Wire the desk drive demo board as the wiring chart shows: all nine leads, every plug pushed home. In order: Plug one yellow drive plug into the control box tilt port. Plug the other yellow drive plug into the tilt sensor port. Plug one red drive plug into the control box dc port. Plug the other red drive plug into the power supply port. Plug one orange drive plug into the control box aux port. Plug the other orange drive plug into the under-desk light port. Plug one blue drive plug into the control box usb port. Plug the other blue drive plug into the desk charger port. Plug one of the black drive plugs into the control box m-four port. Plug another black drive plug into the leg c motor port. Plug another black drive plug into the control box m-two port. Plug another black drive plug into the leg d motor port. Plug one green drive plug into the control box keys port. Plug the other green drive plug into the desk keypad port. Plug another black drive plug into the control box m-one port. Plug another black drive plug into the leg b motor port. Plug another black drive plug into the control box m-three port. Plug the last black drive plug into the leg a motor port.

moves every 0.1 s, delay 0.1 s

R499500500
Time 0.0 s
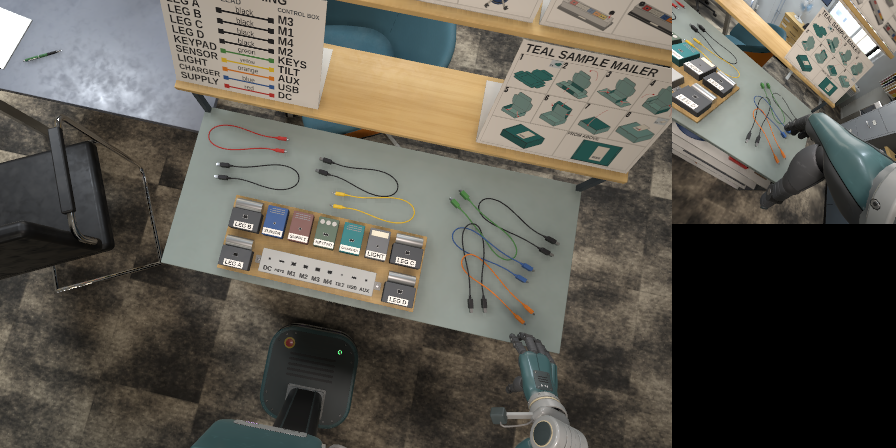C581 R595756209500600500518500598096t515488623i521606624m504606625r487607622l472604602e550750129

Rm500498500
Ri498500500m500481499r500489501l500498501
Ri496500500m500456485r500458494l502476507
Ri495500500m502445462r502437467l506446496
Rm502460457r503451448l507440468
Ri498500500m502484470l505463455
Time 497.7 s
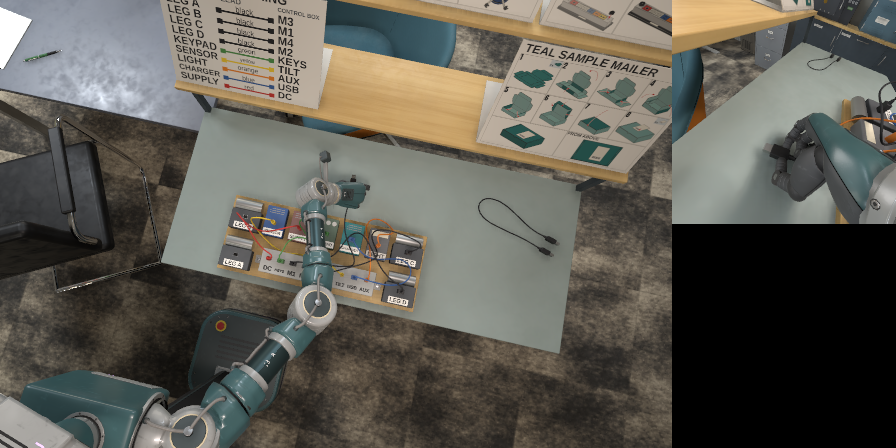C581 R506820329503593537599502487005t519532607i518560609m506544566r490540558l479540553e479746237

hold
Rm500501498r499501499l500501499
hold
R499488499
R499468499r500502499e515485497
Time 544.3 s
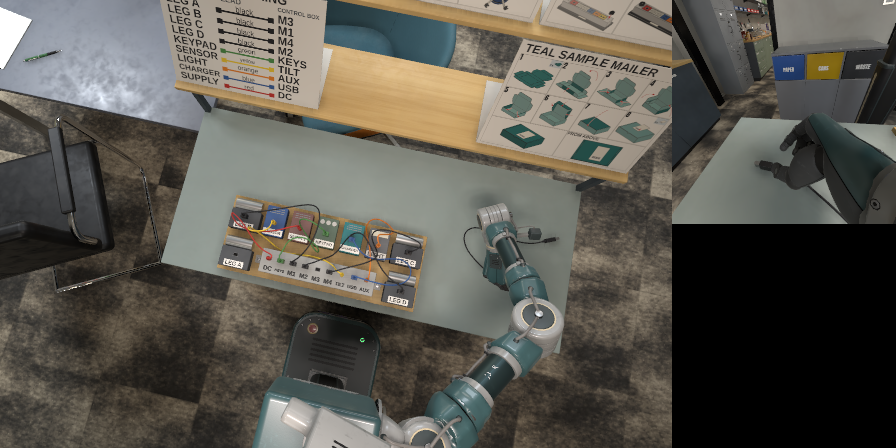C581 R620808256563573473466494406011t515529624i515565625m506544574r490541566l478540559e595728229

hold
hold
hold
hold
hold
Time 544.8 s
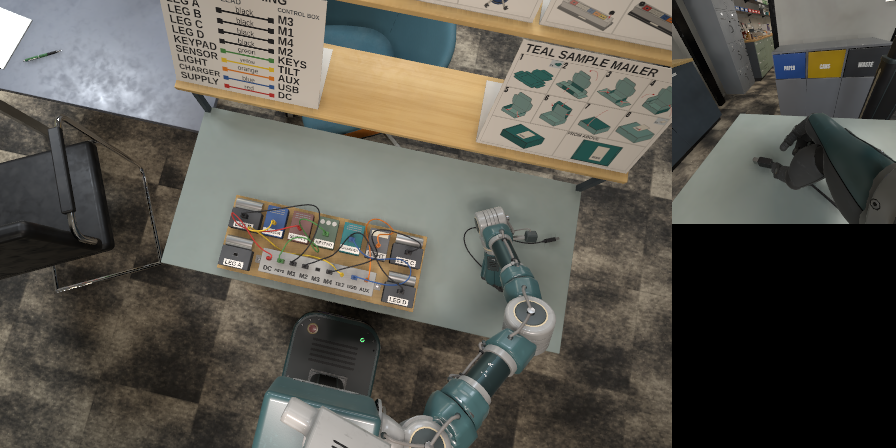C581 R620812255563573473466494406011t515529624i515565625m506544574r490541566l478540559e593731230

R499499500
R500499499
hold
hold
hold
R510508494500500499500
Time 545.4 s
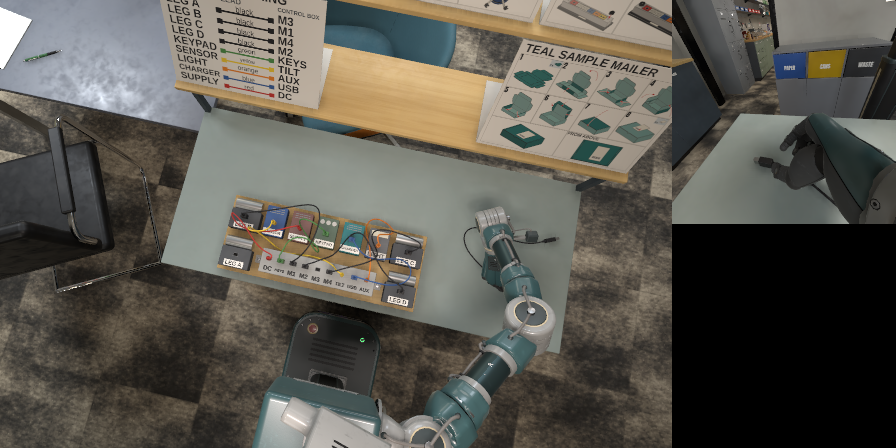C581 R621812255563573473466494406011t515529624i515565625m506544574r490541566l478540559e593731230

R519518489501500498500
R517523489
R508521494
R501515498
R499508499
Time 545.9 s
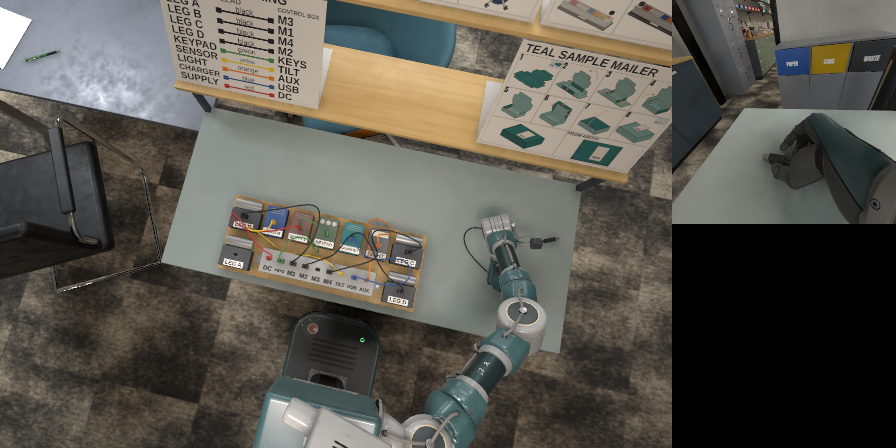C581 R627820252564572473466495406011t515529624i515565625m506544574r490541566l478540559e590737230

R499502499
hold
hold
Rt499502500i500499500
R499498499t499504500i500496500
hold
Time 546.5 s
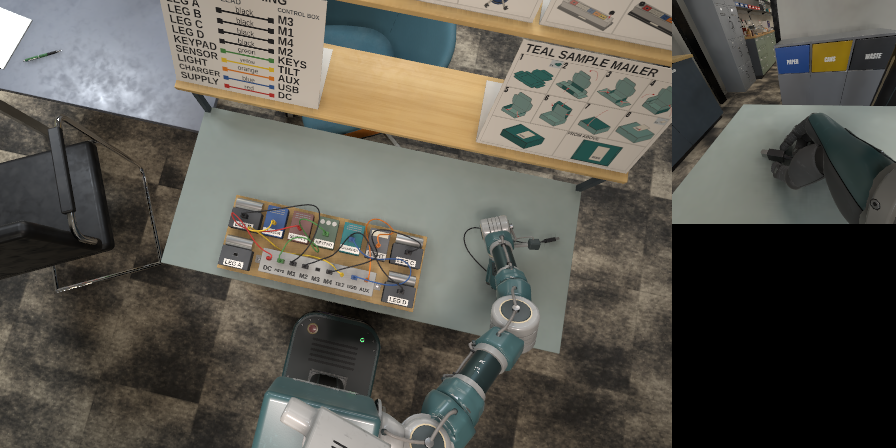C581 R627822252564572474466496406010t516529624i515565625m506544574r490541566l478540559e589739230

Rt499504500i500496500
Rt500503500i501496500
Rt500503500i500496500
Rt500504500i500496500
Rt501507498i501493498
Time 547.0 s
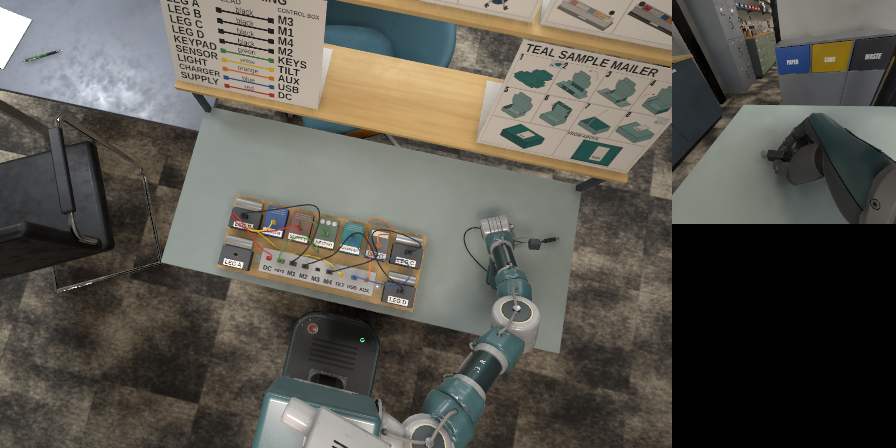C581 R627822252564572473466495406003t515534624i516560625m506544574r490541566l478540559e589739230

Rt503524490i505477489m500500497r500500498l501500498
Rt505537479i508464478r500500497
R498496499t506540476i509462475m500500497l501500497
R498491499t506541476i509461475m500500497r500500497
R499485499t506540477m500500497r500500497l501500498
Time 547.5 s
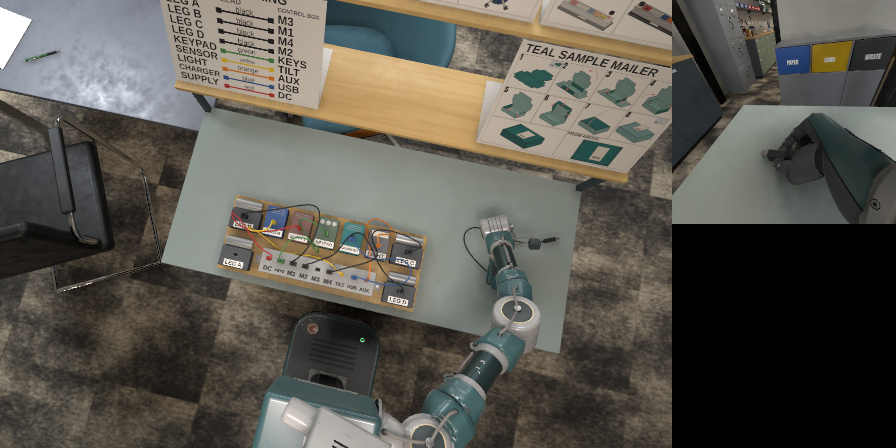C581 R627821252564572473466495406000t515537623i516557625m506544571r490540563l479540557e589738230

R499482498m500500497l500500498
R499487498m500500497r500500497l500500498
hold
Rm500500497r500501497l500501498
hold
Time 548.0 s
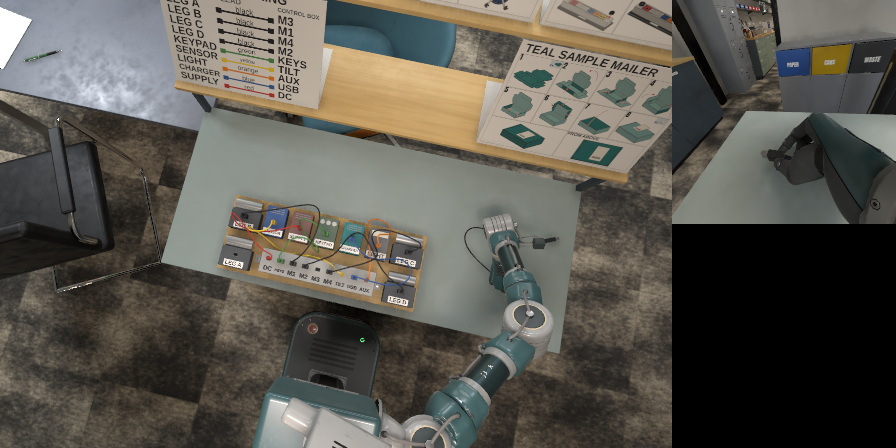C581 R628816252564572474466496406000t515537623i516557625m506544567r490540559l479540554e593734228

R498496499t505538479i508463477m500500497r500501498l500501498
R498480499t505535482i508465480r500501498
R499462500501501499500t505532484i507468482m500501498l500501499e516474492
R498449503507507496500t504531485i506469483r500501499e520466489
R496444507512513491500t504530486i506470484r500502499
